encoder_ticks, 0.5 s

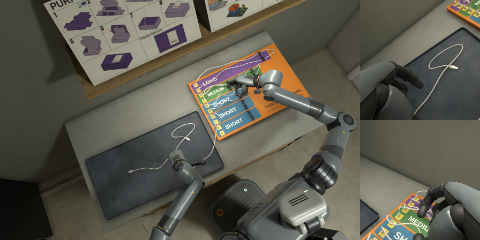R joints 13 69 -9 116 76 -57 40, 577 -273 180, -2 50 -87, 100 3 0, 13, tips 17 26 108, 26 67 109, 6 44 75, -13 40 67. L joints 57 78 -67 138 52 -70 72, 487 141 139, -14 2 -99, -98 15 14, 54, tips 17 1 124, 28 -94 125, 6 -44 75, -13 -40 67. Torso joints 650. Base. Camera 286 218 1508, 25 -14 -96, -63 -77 -5
2195,2833,1951,3368,2918,1405,2504,13,17,26,108,26,67,109,6,44,75,-13,40,67,2702,2931,1285,3614,2645,1255,2865,54,17,1,124,28,-94,125,6,-44,75,-13,-40,67,650,0,0,2048

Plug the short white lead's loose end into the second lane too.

2195,2833,1951,3368,2918,1405,2504,13,17,25,108,26,67,109,6,44,74,-13,40,66,2715,2944,1299,3623,2675,1249,2858,54,17,2,124,28,-94,125,6,-44,75,-13,-40,67,650,0,0,2048
